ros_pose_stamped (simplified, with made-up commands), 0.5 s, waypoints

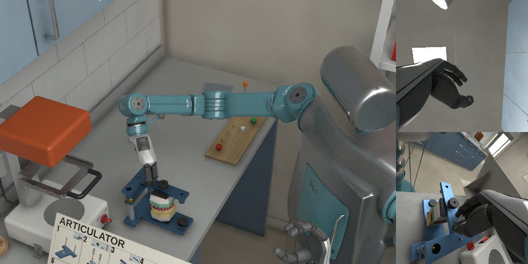R 484 -358 1064, 0 0 -100, 12 99 0, 14, tips 15 32 124, 24 61 125, 6 60 125. L 384 216 1344, 85 -7 52, 53 9 -84, 36, tips 15 -21 124, 24 -72 126, 6 -72 125. Base. Camera 841 831 2207, -31 -72 -62, -92 40 0
right_pose: {position: {x: 0.4836, y: -0.3584, z: 1.0636}, orientation: {x: 0.061, y: 0.998, z: 0.001, w: 0.002}}
right_gripper: {position: 0.0138}
right_thumb: {thumb_x: 0.0152, thumb_y: 0.0320, thumb_z: 0.1240}
right_index: {index_x: 0.0237, index_y: 0.0613, index_z: 0.1251}
right_middle: {middle_x: 0.0064, middle_y: 0.0602, middle_z: 0.1254}
left_pose: {position: {x: 0.3842, y: 0.2163, z: 1.3436}, orientation: {x: -0.308, y: 0.378, z: -0.602, w: 0.633}}
left_gripper: {position: 0.0361}
left_thumb: {thumb_x: 0.0148, thumb_y: -0.0212, thumb_z: 0.1242}
left_index: {index_x: 0.0238, index_y: -0.0723, index_z: 0.1257}
left_middle: {middle_x: 0.0063, middle_y: -0.0724, middle_z: 0.1253}
base: {forward: 0.0000, left: 0.0000, turn_left: 0.000}

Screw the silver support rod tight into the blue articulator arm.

right_pose: {position: {x: 0.4828, y: -0.3584, z: 1.0632}, orientation: {x: 0.091, y: 0.996, z: -0.002, w: -0.001}}
right_gripper: {position: 0.0000}
right_thumb: {thumb_x: 0.0161, thumb_y: 0.0388, thumb_z: 0.1221}
right_index: {index_x: 0.0237, index_y: 0.0584, index_z: 0.1251}
right_middle: {middle_x: 0.0064, middle_y: 0.0553, middle_z: 0.1236}
base: {forward: 0.0000, left: 0.0002, turn_left: 0.000}
